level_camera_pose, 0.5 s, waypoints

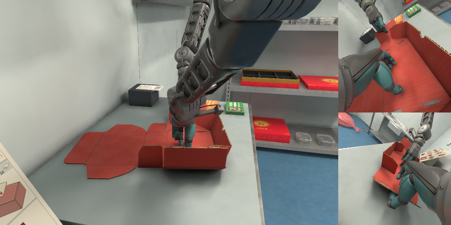R 79 351 941, 0 99 -11, -2 -11 -99, 28, tips 17 17 107, 16 77 107, 6 44 74, -10 40 66. L 48 380 702, 0 100 0, 8 0 -100, 69, tips 16 -3 124, 25 -90 125, 6 -83 124, -10 -40 65. Base. Camera 1254, 0 35 94, 100 0 0
R520588485500599489498489401028t500500500i500500500m500500500r500500500 L512595425500600500508500400069t500500500i500500500m500500500r500500500 B500500500

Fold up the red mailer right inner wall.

R520585478500599489498489401027t499500499i500499500 L512599424500600500507500400053t499494500i499503501m500496501r500500499
